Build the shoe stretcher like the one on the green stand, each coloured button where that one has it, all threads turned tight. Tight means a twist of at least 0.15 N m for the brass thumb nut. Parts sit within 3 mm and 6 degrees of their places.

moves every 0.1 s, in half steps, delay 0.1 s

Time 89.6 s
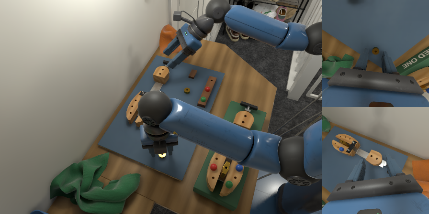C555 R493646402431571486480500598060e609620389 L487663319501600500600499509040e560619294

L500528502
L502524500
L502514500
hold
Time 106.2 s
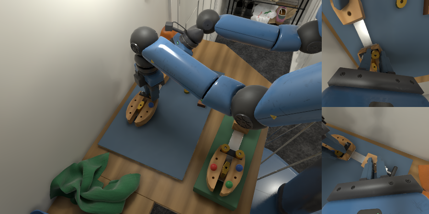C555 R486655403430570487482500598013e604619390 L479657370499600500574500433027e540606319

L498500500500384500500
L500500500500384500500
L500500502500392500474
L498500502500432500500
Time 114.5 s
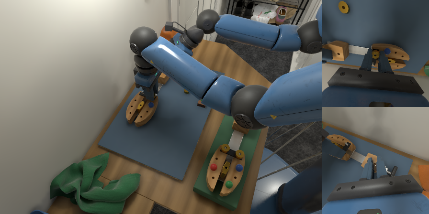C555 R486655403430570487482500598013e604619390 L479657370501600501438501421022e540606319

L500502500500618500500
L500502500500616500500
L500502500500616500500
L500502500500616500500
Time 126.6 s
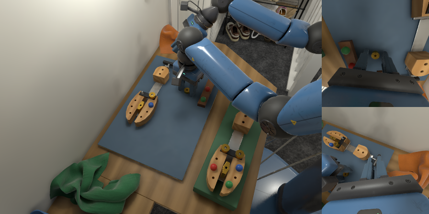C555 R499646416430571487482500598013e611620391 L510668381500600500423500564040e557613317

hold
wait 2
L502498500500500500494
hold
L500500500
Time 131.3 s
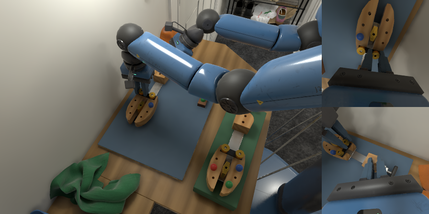C555 R486655402430570487482500598013e604619390 L470658375500600500415500552021e532599325

R502508500 L502502500500606500510
L502502500500566500506
L502502500500524500500
hold
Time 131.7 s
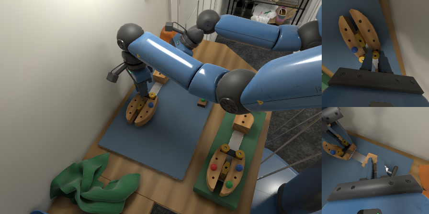C555 R486655402430570487482500598013e605619390 L470658375500600500452500587029e532599325

hold
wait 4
L498500500
L498502500
hold
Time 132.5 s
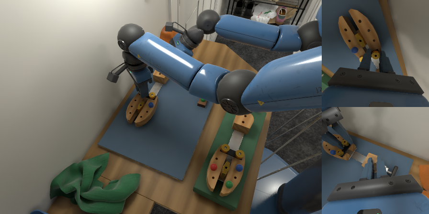C555 R486655402430570487482500598013e605619390 L470658374500600500451500587027e532599325

hold
hold
L500500500500454500500
L500500500500408500500
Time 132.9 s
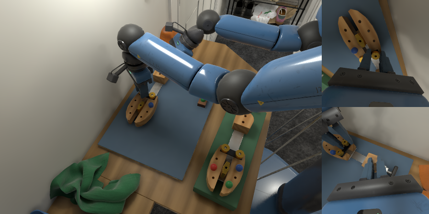C555 R486655402430570487482500598013e605619390 L470658374500600500440500580027e532599325

L500500500500394500500
L498500502500394500500
L498500502500392500500
L500500500500392500500
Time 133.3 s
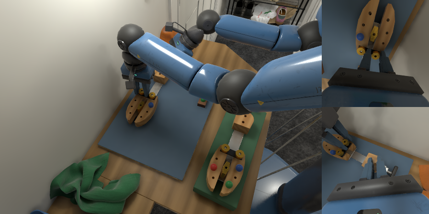C555 R486655402430570487482500598013e604619390 L470658375500600500401500511027e532599325

L500500500500394498500
L500500500500394498500
L498498500500392500500
L500500502500392500500
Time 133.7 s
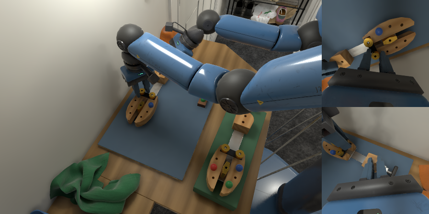C555 R486655402430570487482500598013e605619390 L470658374501600500424500435027e532599325

L500500502500392500500
L500500500500394500500
L498500500500394500500
L498500500500392500500
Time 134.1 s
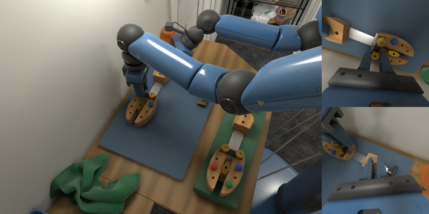C555 R486655402430570487482500598013e604619390 L470658375500600500496500400027e532599324

L498500500500392500500
L500500500500394500500
L500500500500394500500
L500500500500392500500
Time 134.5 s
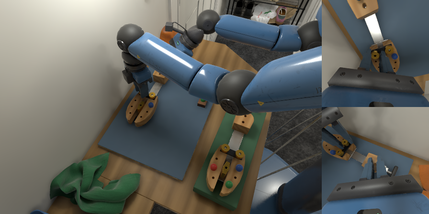C555 R486655402430570487482500598013e605619390 L470658374500600500570500429027e532599324

L500500500500392500500
L500500502500400500474
L498502502500438500500
hold
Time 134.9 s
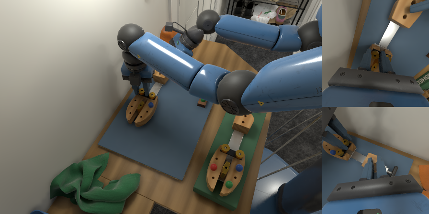C555 R486655402430570487482500598013e604619390 L470658375500600500599500488027e532599324

L500500500
L500498500500500500500
hold
L500500500500508500500
L500500500500546500500
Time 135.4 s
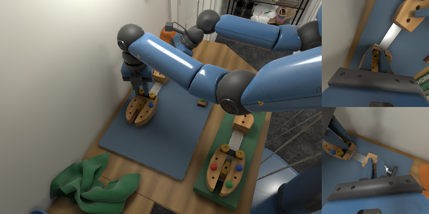C555 R486655402430570487482500598013e605619390 L470658375500600500599500489022e532599324

L500500500500586500500
L500500500500602500500
L500500500500606500500
L500500500500608500500
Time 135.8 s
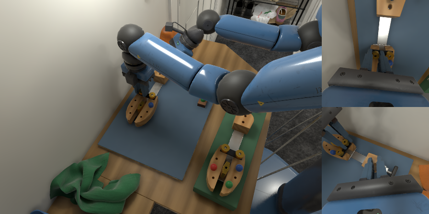C555 R486655402430570487482500598013e605619390 L470658375500600501573500432021e532599324

L500500500500608500500
L500500500500608500500
L500500500500606500500
L500500500500608500500
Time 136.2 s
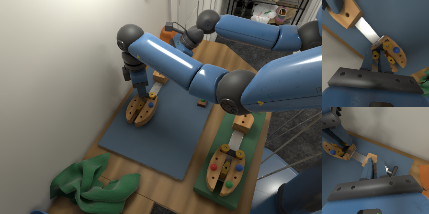C555 R486655402430570487482500598013e605619390 L470658375500600500500500400021e532599324

L500500500500608500500
L500500500500608500500
L500500500500608500500
L500500500500606500500
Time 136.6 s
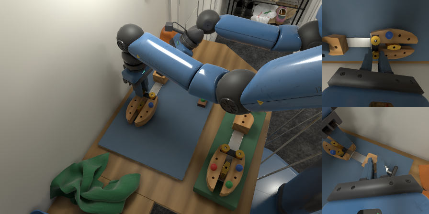C555 R486655402430570487482500598013e605619390 L470658375500600500427500432021e532599325

L500500500500606500500
L500500498500608500500
L500500498500608500500
L500500498498606500500
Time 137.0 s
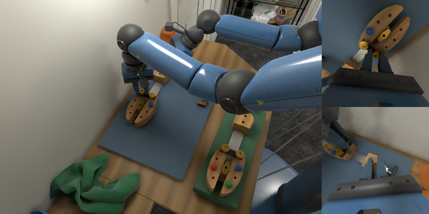C555 R486655402430570487482500598013e605619390 L470658375500600500400500507021e532599325

L500500498498606500500
L500500498500608500500
L500500500500600500510
L500500500498562500506
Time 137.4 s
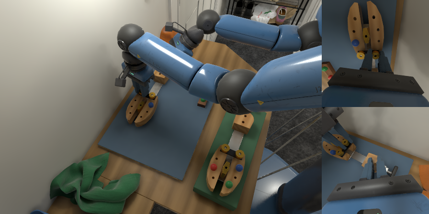C555 R486655402430570487482500598013e605619390 L470658375500600500436500577021e532599325

hold
L500500498500504500500
hold
L498500500
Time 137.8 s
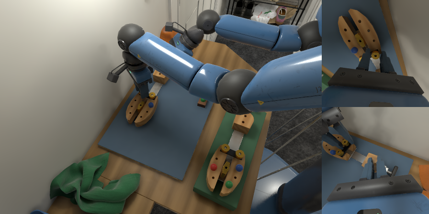C555 R486655402430570487482500598013e604619390 L470658374500600499452500588027e532599324

hold
hold
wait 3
L500500500500454500500
L500500500500408500500
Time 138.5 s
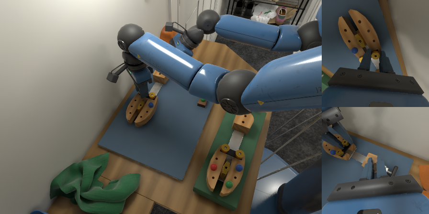C555 R486655402430570487482500598013e605619390 L470658374500600499440500580027e532599325

L500500500500394500500
L500500502500394500500
L498500502500392500500
L498500500500392500500
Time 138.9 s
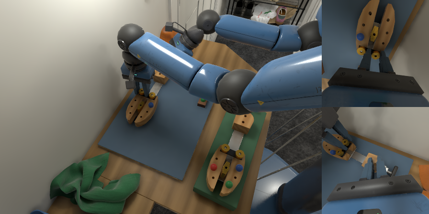C555 R486655402430570487482500598013e604619390 L470658375500600499401500511027e532599325

L500500500500392500500
L500500500500394500500
L500500502502394500500
L498500502502392500500
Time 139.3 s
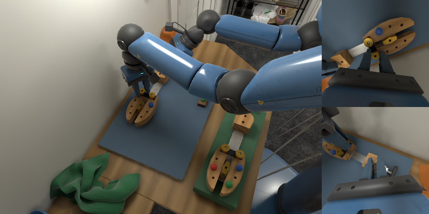C555 R486655402430570487482500598013e604619390 L470658375500600500424500435027e532599325

L500500500500392498500
L500500500500394498500
L498500500500392500500
L498500500500392500500
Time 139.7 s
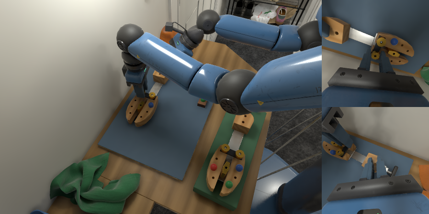C555 R486655402430570487482500598013e605619390 L470658375501600500496500400027e532599324

L500500500500392500500
L500500500500392500500
L500500500500392500500
L500500500500394500500
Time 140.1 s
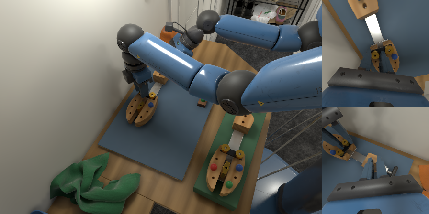C555 R486655402430570487482500598013e604619390 L470658374500600501570500429027e532599324

L500502502500394500500
L498502502500400500474
L498500500500438500500
L500500500500478500500
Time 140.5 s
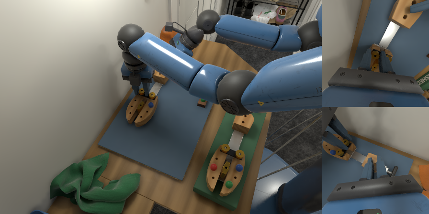C555 R486655402430570487482500598013e605619390 L470658375500600500599500488022e532599324

L500500500
L500500500500508500500
L500500500500546500500
L500500500500586500500
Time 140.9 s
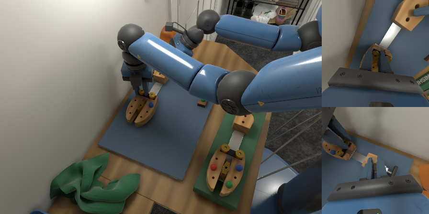C555 R486655402430570487482500598013e605619390 L470658375500600500597501475021e532599324

L500500500500604500500
L500500500500608500500
L500500500500608500500
L500500500500606500500
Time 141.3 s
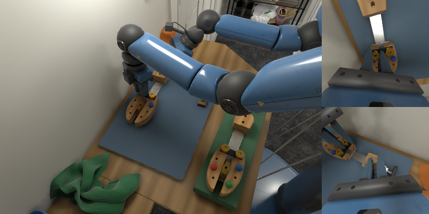C555 R486655402430570487482500598013e605619390 L470658375500600501549501413021e532599324

L500500500500606500500
L500500500500608500500
L500500500500608500500
L500500500500608500500
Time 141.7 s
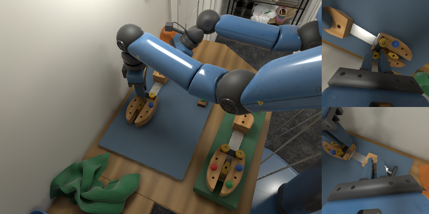C555 R486655402430570487482500598013e605619390 L470658375501600500470501405021e532599325

L500500500500608500500
L500500500500606500500
L500500498500606500500
L500500498500608500500
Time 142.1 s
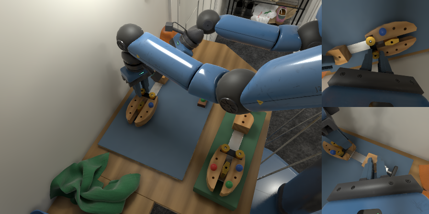C555 R486655402430570487482500598013e605619390 L470658375500600500410500457021e532599325

L500500498500608500500
L500500498500606500500
L500500498500608500500
L500500498500608500500
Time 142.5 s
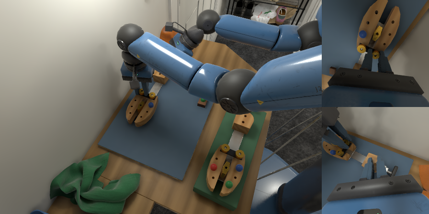C555 R486655402430570487482500598013e605619390 L470658375500600500407500537021e532599325

L500500498498608500500
L500500498498600500510
L500500498500562500506
hold
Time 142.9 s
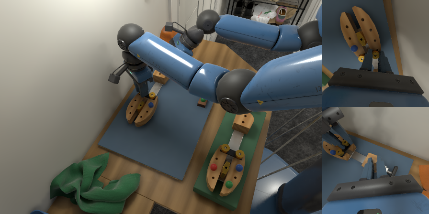C555 R486655402430570487482500598013e605619390 L470658375500600500450500587029e532599325

L498500500
hold
hold
hold
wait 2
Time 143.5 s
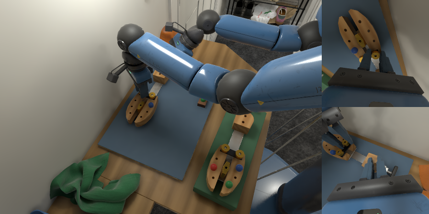C555 R486655402430570487482500598013e605619390 L470658374500600500451500587027e532599325

L500500500500456500500
L500500500500410500500
L500500500500394500500
L500500500500392500500
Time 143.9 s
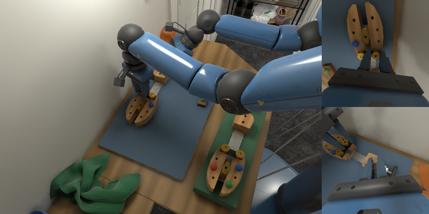C555 R486655402430570487482500598013e605619390 L470658374500600499413500550027e532599325

L500502502500392500500
L498502502500394500500
L498500500500392500500
L500500500500392500500
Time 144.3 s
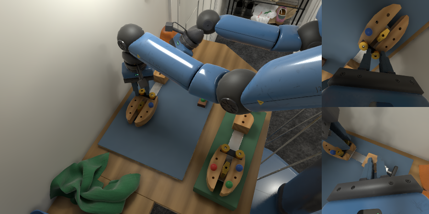C555 R486655402430570487482500598013e605619390 L470658375500600500405500470027e532599325

L500500500500394500500
L500500500502394500500
L498500500502392500500
L498500502500392498500
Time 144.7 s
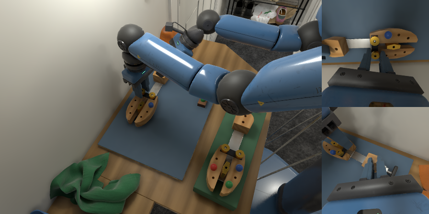C555 R486655402430570487482500598013e604619390 L470658374500600500457500410027e532599324

L500500502500392498500
L500500500500392500500
L500500500500394500500
L500500500500394500500
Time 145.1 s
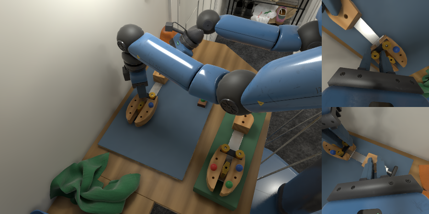C555 R486655402430570487482500598013e605619390 L470658375500600501536500407027e532599324

L500502500500392500500
L498502500500392500500
L498500500500394500500
L498500500500400500474
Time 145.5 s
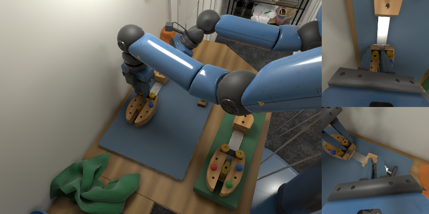C555 R486655402430570487482500598013e605619390 L470658374500600500593500463027e532599324

L500500502500438500500
hold
L500500500500498500500
hold
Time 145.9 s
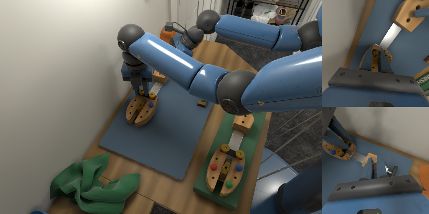C555 R486655402430570487482500598013e605619390 L470658375500600500599500489022e532599324

hold
L500500500500508500500
L500500500500544500500
L500500500500586500500
L500500500500604500500
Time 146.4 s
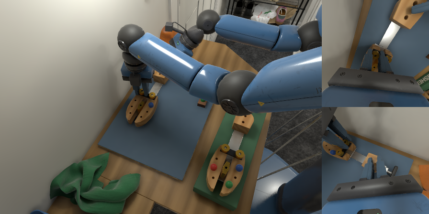C555 R486655402430570487482500598013e605619390 L470658375500600501594501466021e532599324

L500500500500606500500
L500500500500606500500
L500500500500608500500
L500500500500608500500
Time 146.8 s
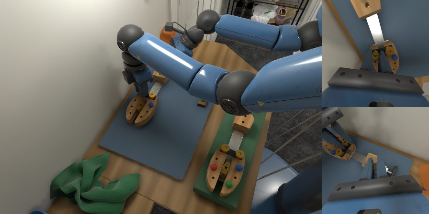C555 R486655402430570487482500598013e605619390 L470658375500600501540501408021e532599324

L500500500500606500500
L500500500500608500500
L500500500500608500500
L500500500500608500500
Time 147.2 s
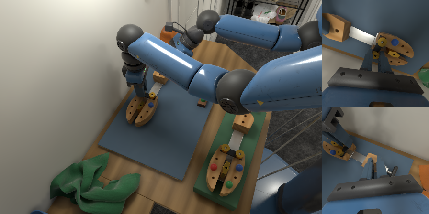C555 R486655402430570487482500598013e605619390 L470658375501600500460501408021e532599325

L500502500500606500500
L500502500500608500500
L500502498500608500500
L500502498500606500500
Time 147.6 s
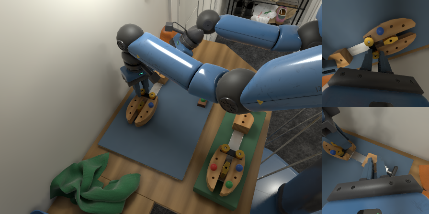C555 R486655402430570487482500598013e604619390 L470658375501600500406500467021e532599325

L500502498500606500500
L500502498500608500500
L500502498500608500500
L500502498500608500500
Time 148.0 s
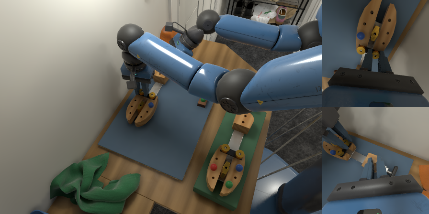C555 R486655402430570487482500598013e605619390 L470658375500600500411500546021e532599325

L500502500500600500510
L500502500500562500506
L500502500500522500500
hold
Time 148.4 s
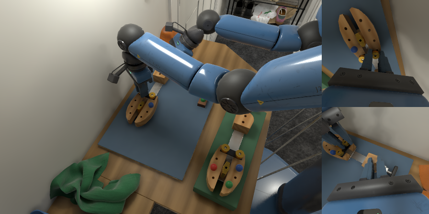C555 R486655402430570487482500598013e604619390 L470658375500600500451500587026e532599325

L498500500
hold
hold
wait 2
L498500500500454500500
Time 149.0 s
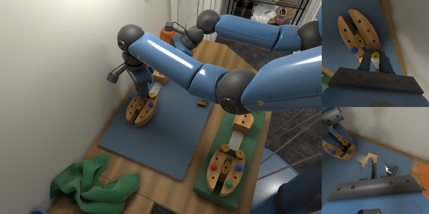C555 R486655402430570487482500598013e605619390 L470658374500600500451500587027e532599325

L500500500500408500500
L500500500500394500500
L500500502500394500500
L498500502500392500500
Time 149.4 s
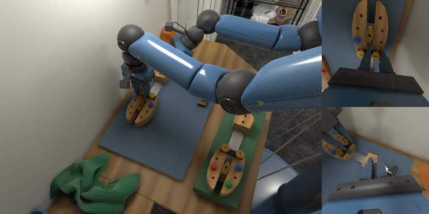C555 R486655402430570487482500598013e604619390 L470658374500600500405500531027e532599325

L500500500500392500500
L500500500500392500500
L500500500500392498500
L498500500500394498500
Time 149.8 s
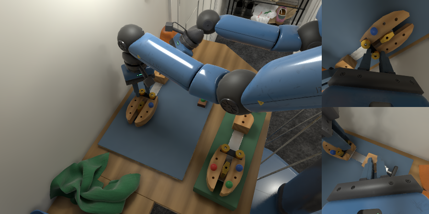C555 R486655402430570487482500598013e604619390 L470658375501600500413500451027e532599325

L498500500500394500500
L500500502500392500500
L500500502500392500500
L500500500500392500500
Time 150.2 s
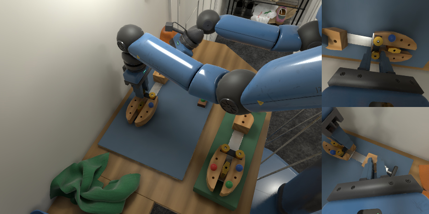C555 R486655402430570487482500598013e604619390 L470658375501600500476500403027e532599325

L498500500500394500500
L498500500500394500500
L500500500500392500500
L500500500500392500500
